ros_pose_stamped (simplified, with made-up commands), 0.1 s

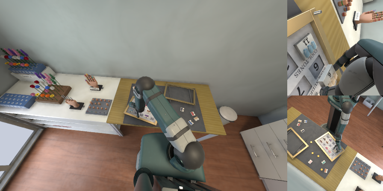R 491 330 64, 50 -15 -85, 28 96 0, 25, tips 15 19 124, 15 73 126, 6 45 64. Base. Camera 11 181 967, 56 6 -83, 11 -99 0
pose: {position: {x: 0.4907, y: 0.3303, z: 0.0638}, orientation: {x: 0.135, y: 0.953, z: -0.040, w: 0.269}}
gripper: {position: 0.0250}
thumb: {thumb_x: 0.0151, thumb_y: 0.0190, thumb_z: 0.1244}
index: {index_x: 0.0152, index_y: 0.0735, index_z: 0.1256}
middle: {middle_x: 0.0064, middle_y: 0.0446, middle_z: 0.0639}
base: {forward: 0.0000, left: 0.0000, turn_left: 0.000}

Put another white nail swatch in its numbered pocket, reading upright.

pose: {position: {x: 0.4893, y: 0.3500, z: 0.0462}, orientation: {x: 0.129, y: 0.955, z: -0.034, w: 0.263}}
gripper: {position: 0.0102}
thumb: {thumb_x: 0.0154, thumb_y: 0.0270, thumb_z: 0.1234}
index: {index_x: 0.0159, index_y: 0.0656, index_z: 0.1244}
middle: {middle_x: 0.0064, middle_y: 0.0445, middle_z: 0.0637}
